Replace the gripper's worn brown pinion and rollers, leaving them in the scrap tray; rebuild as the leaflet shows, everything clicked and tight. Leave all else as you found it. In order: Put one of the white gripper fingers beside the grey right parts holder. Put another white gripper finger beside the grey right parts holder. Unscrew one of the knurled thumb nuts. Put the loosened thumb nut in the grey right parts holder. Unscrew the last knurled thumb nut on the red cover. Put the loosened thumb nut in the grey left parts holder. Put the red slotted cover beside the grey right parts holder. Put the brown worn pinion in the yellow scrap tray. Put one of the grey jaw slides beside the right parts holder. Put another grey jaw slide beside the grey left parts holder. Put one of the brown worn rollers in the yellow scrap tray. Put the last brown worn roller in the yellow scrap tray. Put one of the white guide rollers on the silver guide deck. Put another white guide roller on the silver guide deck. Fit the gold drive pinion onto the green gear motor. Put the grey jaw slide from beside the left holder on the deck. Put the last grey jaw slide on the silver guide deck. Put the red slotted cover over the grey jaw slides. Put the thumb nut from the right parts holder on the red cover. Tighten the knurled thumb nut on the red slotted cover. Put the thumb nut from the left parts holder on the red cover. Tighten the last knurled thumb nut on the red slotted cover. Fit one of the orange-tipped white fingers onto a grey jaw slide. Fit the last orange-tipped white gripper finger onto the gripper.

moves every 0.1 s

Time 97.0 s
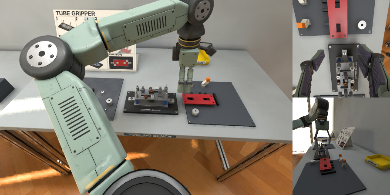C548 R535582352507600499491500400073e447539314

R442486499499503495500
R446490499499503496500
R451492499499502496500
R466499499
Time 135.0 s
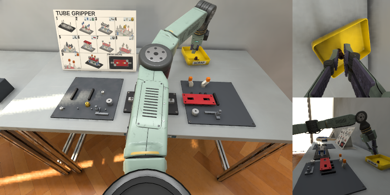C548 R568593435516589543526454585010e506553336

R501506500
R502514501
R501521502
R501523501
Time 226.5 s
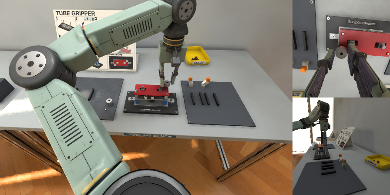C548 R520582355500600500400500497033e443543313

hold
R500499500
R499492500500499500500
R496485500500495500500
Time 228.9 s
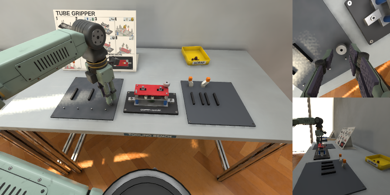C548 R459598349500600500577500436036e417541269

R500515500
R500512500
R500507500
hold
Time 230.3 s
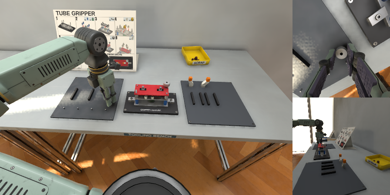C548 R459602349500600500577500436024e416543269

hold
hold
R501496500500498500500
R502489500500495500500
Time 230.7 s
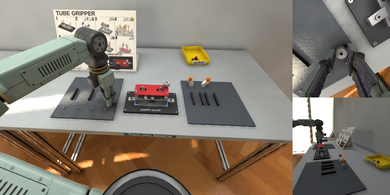C548 R459602349500600500577500436024e417543269

R507482499500483500500e502497503
R515479499500466500500e504495506
R521479499500454500500e504496510
R523478499500448500500e507489510
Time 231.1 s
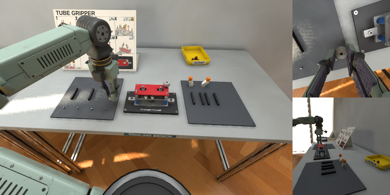C548 R464595348500600500594500466024e418540271

R522480499500448500500e507491510
R522481498500447500500e508491511
R523481499500446500500e507493512
R522481498499447500500e507494513
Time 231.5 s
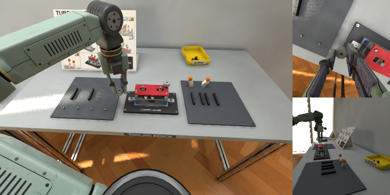C548 R474585348500600500588500548024e421537275

R522481499500447500500e508493512
R522482499500447500500e509491511
R522484499500447500500e508494512
R523487499500446499500e507498515
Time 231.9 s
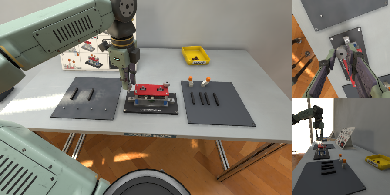C548 R484578347500600500529500596024e425533281

R519494499500456499500e506497511
R513501499500469500500e505495505
R507505499500482500500
R503504500500492499500
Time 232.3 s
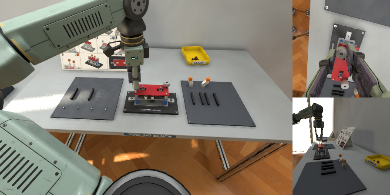C548 R489577347500600500481500598024e427532283

hold
hold
hold
R500501500
R500502500
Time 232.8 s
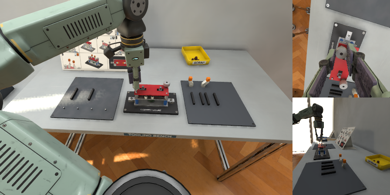C548 R490578347501600500480500598024e427532283

R500503500
R500504500
R500504500
R500504500
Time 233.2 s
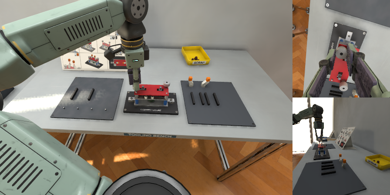C548 R490579347501600500480500598024e426532283

R500504500
R500504500
R500504500
R500504500
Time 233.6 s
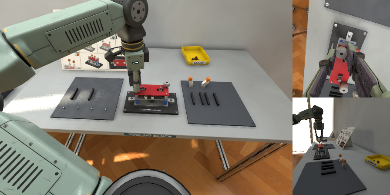C548 R490581347501600500480500598024e426533283

hold
hold
R500501500500506501500
R500501500500515500500
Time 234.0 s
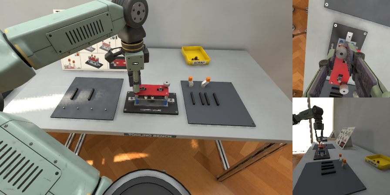C548 R490581347500600500483500598024e426533284

R500501500500533500500
R500501500500550500500
R500501500500560500500
R500501500500562500500e496521510
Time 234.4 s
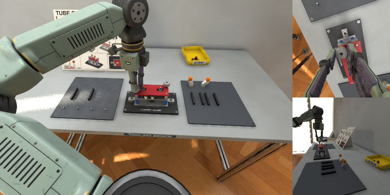C548 R489581347500600500534500594024e424541288

R500501500500561500500e498511505
R500501500500562500500e499502500
R500501501500563500500e500500500
R500501501500563500500e500502501
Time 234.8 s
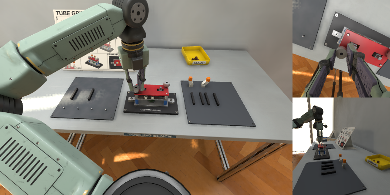C548 R489581347500600500597500523024e424544289

R500501501500562500500e500500500
R500501501500561500500e500500500
R500501501500562500500e500499500
R500501501500561500500e500499499
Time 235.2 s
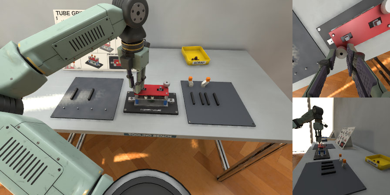C547 R489581347500600500585500448024e424544289

R500501501500562500500e500503502
R500501501500562500500e500501500
R500501501500560500500e500502501
R500501501500561500500e500501501
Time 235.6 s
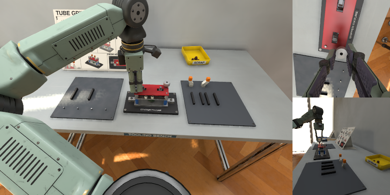C547 R490581347500600500503500400024e424544289

R500501501500563500500e500497499
R501501500500561500500e500500500
R501502500500561500500e500499499
R500501500500561500500e500502501
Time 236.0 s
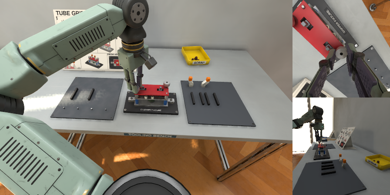C548 R490581347500600500424500435024e424544289

R500502500500562500500e500502501
R500502500500562500500e500500500
R500502500500561500500e500503502
R500502500500557500500
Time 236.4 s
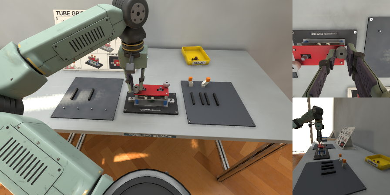C547 R490582347500600500402500518024e424545290

R500502500500538500500
hold
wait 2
R500500500500500500500
hold
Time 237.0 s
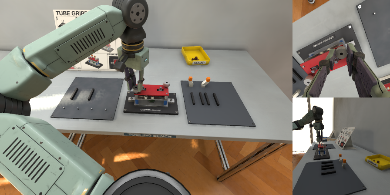C548 R490582347500600500413500550024e424548291

hold
hold
R500501500500494500510
R500502500500485500509
R501502500500467500500
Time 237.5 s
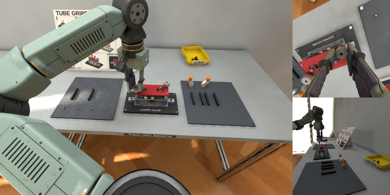C548 R490582347500600500409500541028e424547291

R501500501500449500500
R500499500500440500500e504471485
R499500500500437500500
R499500500500439500500e503485492
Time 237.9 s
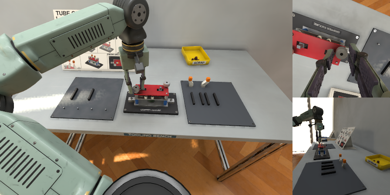C548 R490582347500600500404500473033e425537286

R500499501500439500500e501494497
R500500501500439500500e501497499
R499500500500438500500e499502500
R499500500500438500500e498504500
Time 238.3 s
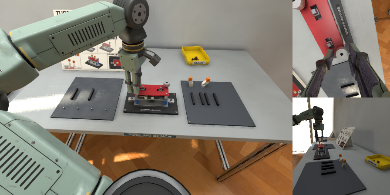C548 R490582347500600500470500405033e426535285

R500500500500437500500e500499499
R500500500500437500500e500499499
R500500500500438500500e500499499
R499500500500439500500e500499499
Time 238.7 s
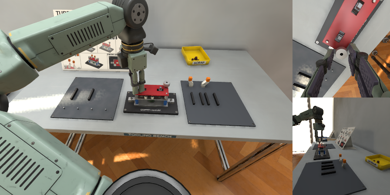C548 R490582347500600500557500418033e426535285

R500500500500438500500e499502500
R500500499500437500500e499503501
R500500499500437500500e500499499
R500500500500438501500e500498499
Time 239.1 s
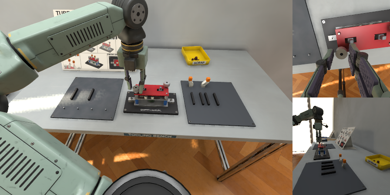C548 R489582347500600500600500492033e425535284

R500500500500437501500e501498499
R501500500500439500500e500499499
R500500499500438500500e499502501
R500500499500438500500e499503501
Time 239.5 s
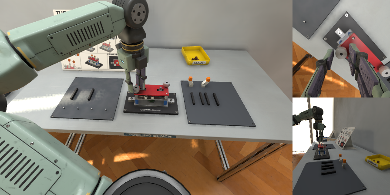C548 R489582347500600500576500565033e425535284

R500501500500438500500e500499499
R501500500500438500500e501498499
R501499500500443500500e502494498
R501500500500462500500
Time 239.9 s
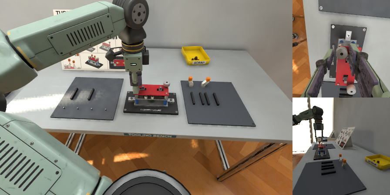C548 R490582347500600500497500600033e426534284

R500500500500486500500
hold
hold
R500500500500506500487
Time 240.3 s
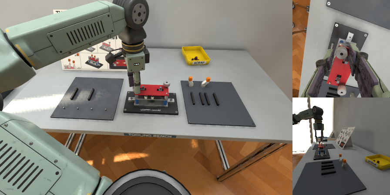C548 R490582346500600500475500597033e426533283

R500500500500514500500
R500500500500533500500
R500500500500551500500e494527514
R500500500500560500500
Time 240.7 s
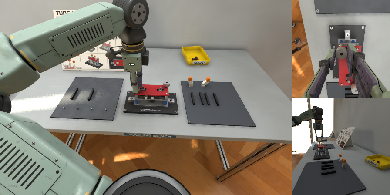C548 R490582347500600500518500598025e425539286

R500500500500562500500e497516508
R500500500500563500493e499508504
R500500500500563500504e500502501
R500500501499563500500e500501501
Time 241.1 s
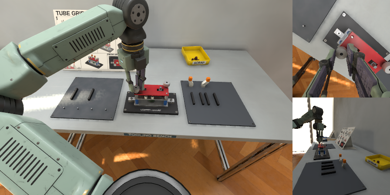C548 R489582347500600500582500557024e424544289

R500500501500563500500e500501501
R500500501500563500500e500498499
R500500501500562500500e500500500
R500500501500562500500e500501500
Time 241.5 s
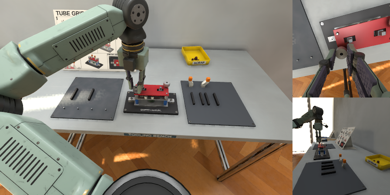C548 R489582347500600500592500461024e424544289

R500500501500562500500e500500500
R500500501500562500500e500501501
R501500501500563500500e500499500
R501500500500562500500e500498499
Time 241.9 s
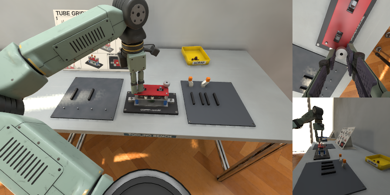C548 R490582347500600500526500404024e424544289

R501501500500562500500e500500500
R500501500499562500500e500499500
R500501500499562500500e500503502
R501501500500563500500e500500500
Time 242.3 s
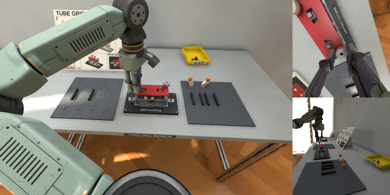C548 R490582347500600500441500420024e424544289

R501501500500562500500e501497499
R501501500500561500500e500500500
R500501500500562500500e500500500
R500501500500561500500e499506503
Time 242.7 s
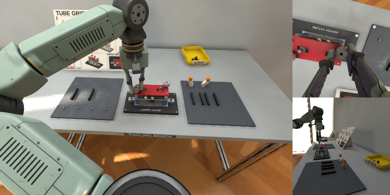C548 R490582347500600500401500485024e424544289

R500501500500558500500
R500501500500537500500
R500501500500515500500
hold
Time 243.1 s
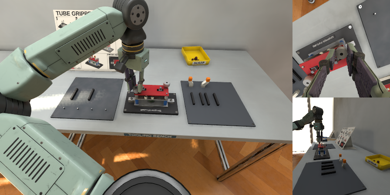C548 R490582347500600500413500549024e424549292

hold
R500501500500494500510
R500501500500485500509
R500500500500466500500e501484491
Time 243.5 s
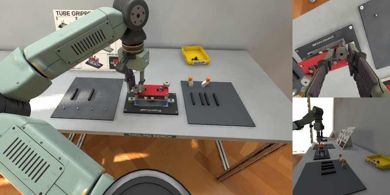C548 R490583347500600500409500541032e424548291

R500499500500449500500
R500499500500439500500
R500499501500437500500
R500500501500437500500e503483491
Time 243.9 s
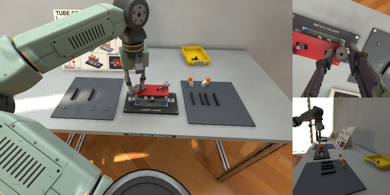C548 R490582347500600500407500464033e425537286

R500500500500438500500e500496497
R499500500500437500500e500497497
R499500500500438500500e500499499
R500499500500438500500e499501499
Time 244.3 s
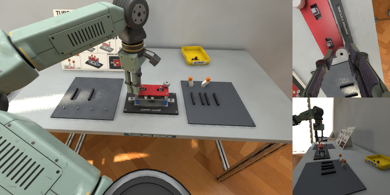C548 R490582347500600500461500408033e426535285

R500500500500439500500e500500499
R499500500500438500500e499502500
R499500500500438500500e500499499
R500500500500438500500e501497499
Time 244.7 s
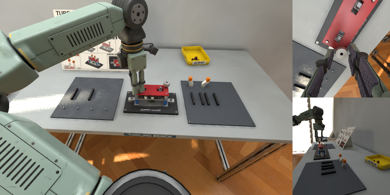C548 R489582347500600500556499417033e425536285

R500500500500437501500e500500500
R500500499500437500500e499503501
R500500499500439500500e500500500
R500499500500439500500e500501501
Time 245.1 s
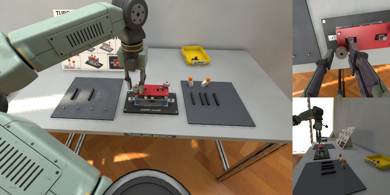C548 R489582347500600500600500493033e425535284

R501500500500439500500e501498499
R500500500500437500500e501497499
R500500499500438500500e500501501
R501500499500439500500e499503502
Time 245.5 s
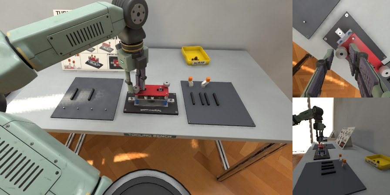C548 R489582347500600500568500573033e425535284

R501500500500438500500e501499500
R500499500500438500500e501499500
R500500500500443500500e502495498
R500500500500462500500
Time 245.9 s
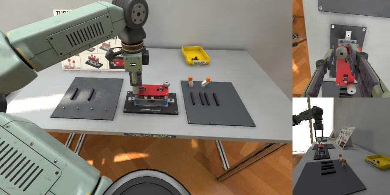C548 R490582347500600500488500599033e426535284

R500500500
hold
hold
R500500500500506500486
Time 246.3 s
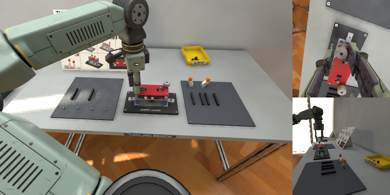C548 R490582347500600500475500597033e426533283

R500500500500514500500
R500500500500533500500
R500500500500551500500e494526513
R500500500500561500500
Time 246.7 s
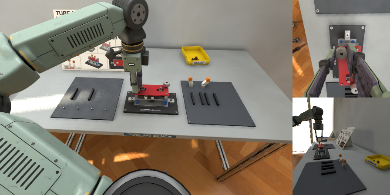C548 R489582347500600500518500598025e425539286

R500500500500563500500e497521511
R500501500500561500493e499508504
R500501500500563500504e500500500
R500501500500563500500e500500500
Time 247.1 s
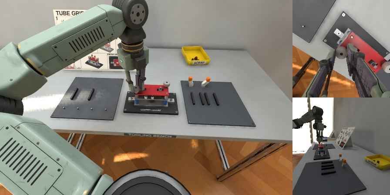C548 R489582347500600500588500547024e424544289

R500501500500562500500e500502501
R500501500500561500500e501499500
R500501500500562500500e501499500
R500501500500562500500e501499501
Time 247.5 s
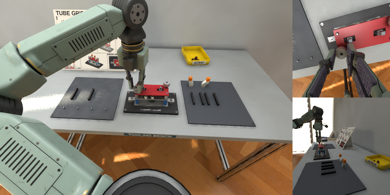C548 R489582347500600500591500459024e424544289

R500501500500561500500e501499501
R500501500500561500500e500503502
R500501500500563500500e501500501
R500501500500562500500e501497499
